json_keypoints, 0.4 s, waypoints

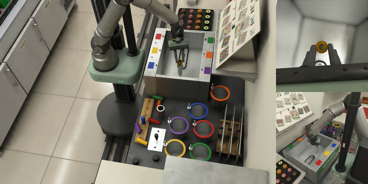R 16 456 180, 46 15 -88, 27 -96 -2, 28. Base. Camera 1207 606 1501, -56 -21 -80, -21 97 -11
{"arm": {"points": [-39.2, 438.5, 285.2, 9.4, 479.1, 180.6, 22.1, 433.2, 179.5]}, "base": [0.0, 0.0, 0.000]}

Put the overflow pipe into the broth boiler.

{"arm": {"points": [-38.7, 438.4, 276.4, 13.5, 465.8, 171.4, 19.0, 446.1, 170.9]}}
